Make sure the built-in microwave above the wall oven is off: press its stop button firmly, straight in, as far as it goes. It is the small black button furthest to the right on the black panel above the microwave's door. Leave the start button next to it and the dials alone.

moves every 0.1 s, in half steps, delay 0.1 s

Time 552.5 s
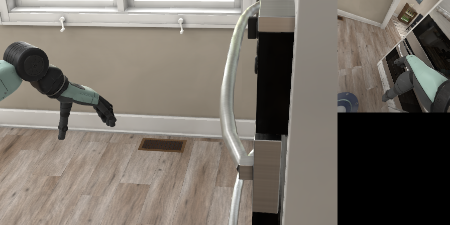C528 R444656530500600500583500556096t515488623i521606624m504606625r487607622l472604602e353633452

hold
Rt507504501i500503499m500501500
Rt537527501i501509496m500509499r500504499
Rt557557487i503525486m500522495r499513495l497504497
Rt549581466i505530479m500538483r497528485l494509493
Rt509586453i504527478m500535480r496530480l490516486
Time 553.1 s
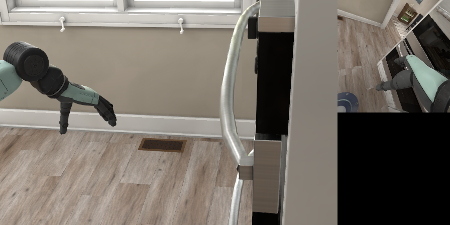C528 R444656530500600500583500556088t553514623i522616620m504617624r487612620l471605602e353633452

Rt485559465i503515485m501521484l491516485
Ri501505495m501508492r498509492l495507493
Rt488509497i501503497m500500499l498502497
Rt494498505i501494505m500471518r500488510l499499501
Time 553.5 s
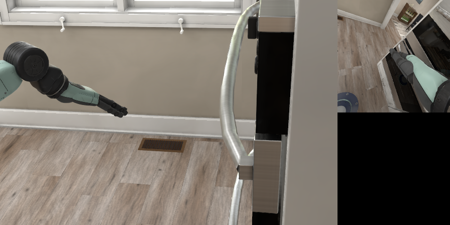C528 R444656530500600500583500556033t566597578i526639602m504651605r483641601l462619590e353633452

Rt491489513i502483513m500416514r503439521l502475513
Rt484483516i502475517m501395472r506402492l511434505
Rt477481514m501427442r506416449l516423471
Rt483490505i501490505m501475451r503460440l511452450
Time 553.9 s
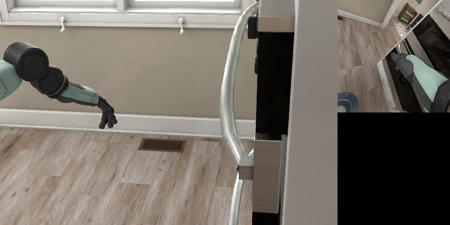C528 R444656530500600500583500556000t550590590i528623615m505564617r487577619l467586606e353633452

Rt491497498i500494503l506486463
Rt498498499i500496502m500500493l502501485
Rt500497501m500501495l501501495
R503492488502502496500t500497501l501501498
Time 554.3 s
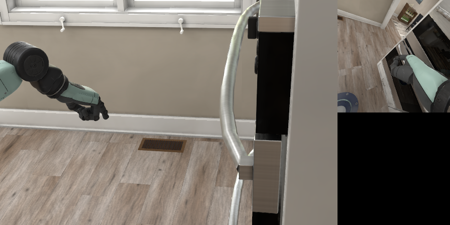C528 R444656530500600500583500556000t533581593i529612621m506539569r490537560l477536558e353633452

R508480468501504489500t500498500l500501499e488514482
R515462439504510479500e478528466
R524448414505514471500e471538454
R528438398508516465500e466546448
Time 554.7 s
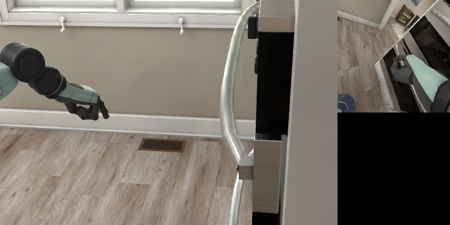C528 R445654525505600501584495554000t533578594i529610622m506540564r490537559l478538555e351635450

R532434390507518461500e469550445
R534432388507518461500e470548453
R532432390507518461500e472546458
R534432388507518461500e474544462
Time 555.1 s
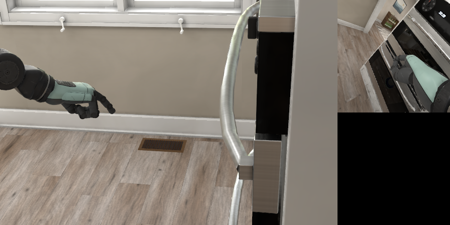C528 R451643508526597504586475545000t533578594i529610622m506540564r490537559l478538555e346643441

R534434388507518461500e474542467
R535434390507518461500e481540469
R535436390507518461500e485538471
R536434392506518459500e487534474
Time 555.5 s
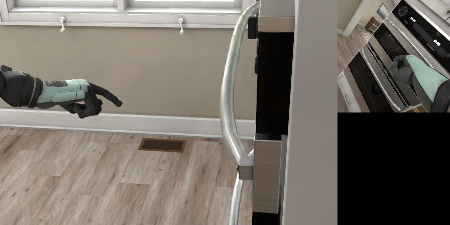C528 R458631490547588505582455535000t533578594i529610622m506540564r490537559l478538555e342650435

R538436390506518459500
R539436392506518459500
R540438391507518461500
R542438392507518461500
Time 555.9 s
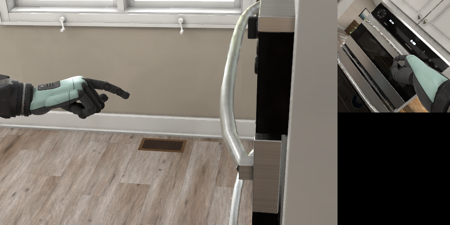C528 R465620471566575502572436525000t533578594i529610622m506540564r490537559l478538555e340655431

R542438392507518461500e501510492
R543438394507518461500e507504492
R546440394507518461500e509498495
R549440394507518461500e512488503
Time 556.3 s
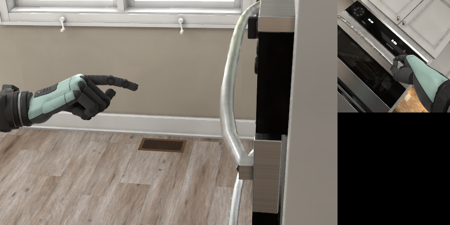C528 R473609453581559498558420515000t533578594i529610622m506540564r490537559l478538555e340657430

R551442395506518459500e516480510
R553442396506520459500e521468519
R557444398506520459500e525452531
R558446402507518461500e532434549
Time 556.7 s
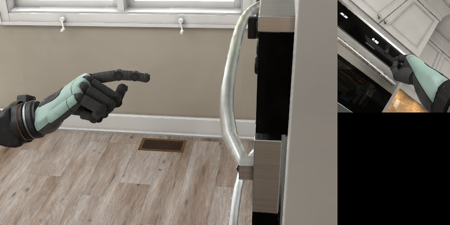C528 R482598435591540491540409506000t533578594i529610622m506540564r490537559l478538555e343654430

R557452411507516464500e538420567
R551460426506514469500e542418574
R541468442504512476500e544428570
R527478460502508483500
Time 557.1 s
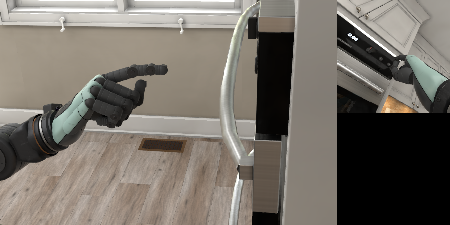C528 R492589420596521484521402499000t533578594i529610622m506540564r490537559l478538555e349644438

hold
hold
R502498499
hold
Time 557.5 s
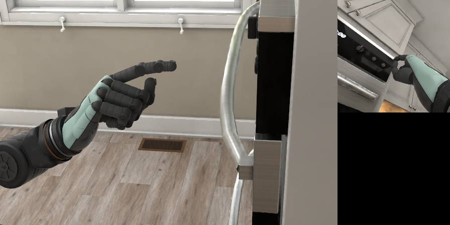C528 R495586415597514481514401498000t533578594i529610622m506540564r490537559l478538555e354638444

hold
R534500498
R566498496
R593496495
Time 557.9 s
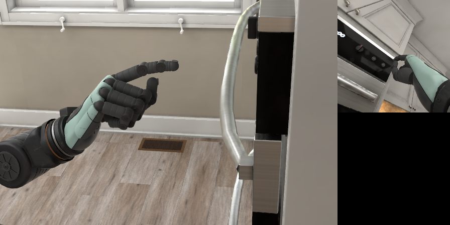C528 R498586414597514481514401498000t533578594i529610622m506540564r490537559l478538555e354638444

R595494491
R588498488
R575498488
R557500491
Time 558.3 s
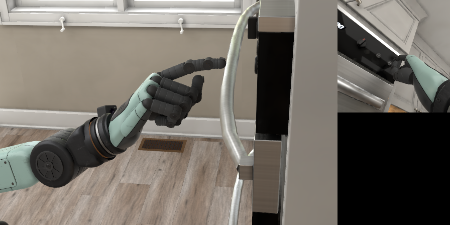C528 R513585413597514481514401498000t533578594i529610622m506540564r490537559l478538555e369636442

R542500492
R531500493
R525500493
R521500494
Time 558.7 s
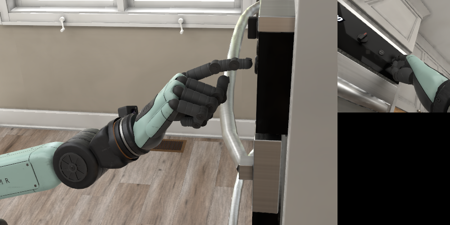C528 R521585412597514481514401498000t533578594i529610622m506540564r490537559l478538555e378637440

R519500498
R514502499
R514502499
hold
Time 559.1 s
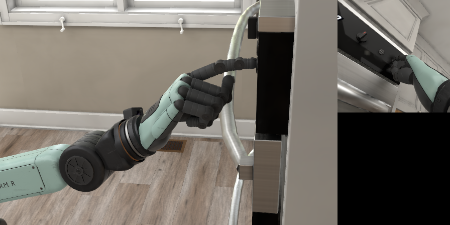C528 R522585411597512481512401498000t533578594i529609622m506540564r490537559l478538555e380637439

hold
R490502503502502506500
R466502509i499501499
R428500516
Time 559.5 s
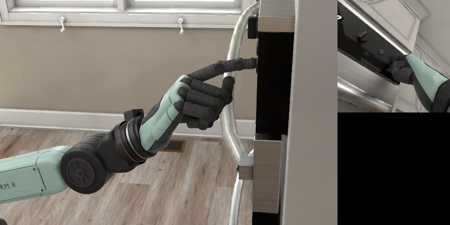C528 R521585411597512481512401498000t533578594i529610621m506540564r490537559l478538555e380637439

R398500520
R379500525
R375500526i501500500
R388500526
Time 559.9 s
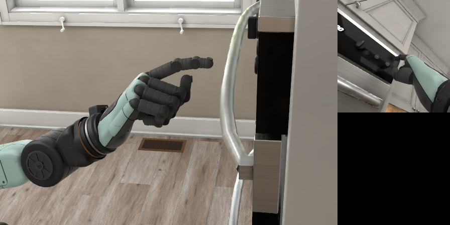C528 R505585414597513480513401497000t533578594i528610621m506540564r490537559l478538555e365634445

R408500520
R442500514e445524493
hold
hold
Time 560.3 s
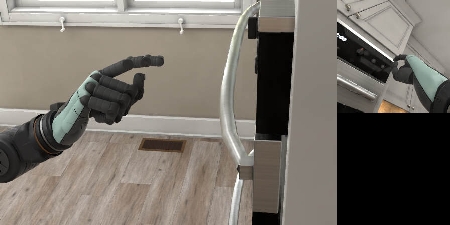C528 R491585417597514480514401497000t533578594i529610621m506540564r490537559l478538555e350637448

hold
hold
hold
hold
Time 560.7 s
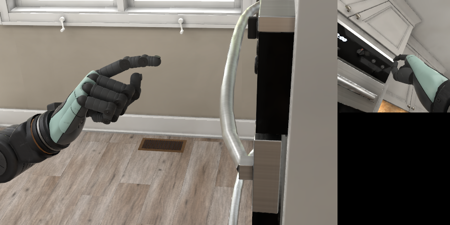C528 R490585417597514480514401497000t533578594i529610621m506540564r490537559l478538555e349638446

hold
hold
hold
hold
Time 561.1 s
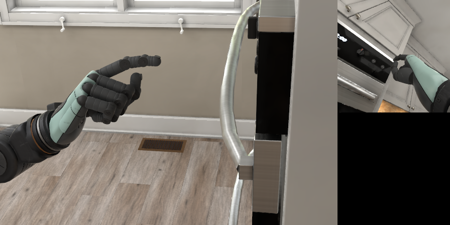C528 R490585417597514480514401497000t533578594i529610621m506540564r490537559l478538555e349638446

hold
hold
hold
hold
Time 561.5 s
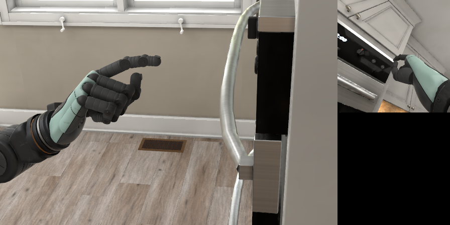C528 R490585417597514480514401497000t533578594i529610621m506540564r490537559l478538555e349638446

done
